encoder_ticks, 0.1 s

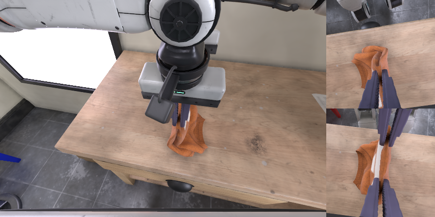R joints 108 16 -102 76 -55 97 -109, 436 -61 295, -31 1 -95, 20 98 -5, 8. L joints 106 10 -85 111 99 -89 90, 337 -40 294, 13 -8 -99, 20 98 -5, 8. Torso joints 348. Base. Head 0 52. Camera 145 0 589, 62 0 -79, 0 -100 0
3280,2230,891,2908,1417,3156,802,8,3251,2165,1078,3315,3174,1041,3076,8,348,0,0,2048,2049,2639

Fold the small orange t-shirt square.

3262,2191,883,2879,1406,3145,808,6,3230,2215,1062,3357,3153,1069,3067,7,349,0,0,2048,2050,2639
